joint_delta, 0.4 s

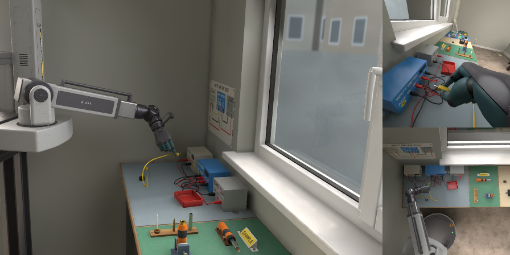R joints -39 77 69 -48 -76 136, 599 251 145, 47 9 -88, 24 -97 3, 0, tips 16 42 121, 16 64 122, 7 33 70, -8 29 64, -17 31 57. Torso joints 690. Base. Camera 857 -1565 678, -10 97 -22, 99 11 4

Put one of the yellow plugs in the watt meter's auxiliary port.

R492427548453594596500t502514494i502485496m500500500r500500499l501500501
